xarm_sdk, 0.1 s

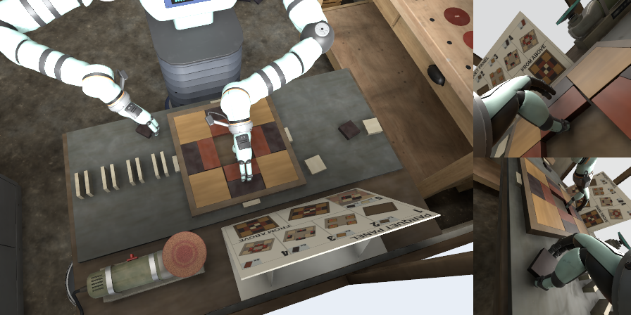R 389 -240 29, 0 0 -100, 72 69 0, 47, tips 13 5 105, 20 65 105, 5 65 106. L 607 -5 45, 26 -5 -96, -97 -1 -26, 56, tips 12 -4 105, 20 -72 106, 6 -72 106. Base. Camera 913 -139 861, -39 15 -91, 29 96 3
right.set_servo_cartesian([389.0, -240.4, 28.9, 179.7, 0.1, 133.9])
right.set_gripper_position(498)
right.move_thumb(12.7, 5.3, 104.7)
right.move_index(19.6, 65.3, 105.4)
right.move_middle(5.2, 64.9, 105.6)
left.set_servo_cartesian([607.1, -4.6, 44.8, -164.9, -2.7, -90.3])
left.set_gripper_position(589)
left.move_thumb(12.3, -3.8, 104.6)
left.move_index(19.8, -72.4, 105.6)
left.move_middle(5.7, -72.1, 105.5)
base.move(0.0, 0.0, 0.0)

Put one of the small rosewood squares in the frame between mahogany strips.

right.set_servo_cartesian([389.6, -240.3, 34.2, 179.7, 0.1, 133.9])
right.set_gripper_position(320)
right.move_thumb(13.7, 17.8, 103.7)
right.move_index(19.5, 61.3, 104.9)
right.move_middle(5.2, 62.0, 104.4)
left.set_servo_cartesian([614.0, -5.1, 45.5, -164.9, -2.7, -90.2])
left.set_gripper_position(693)
left.move_thumb(12.3, 0.8, 104.5)
left.move_index(19.8, -78.0, 105.5)
left.move_middle(5.7, -78.0, 105.5)
base.move(-0.1, 0.1, 0.0)
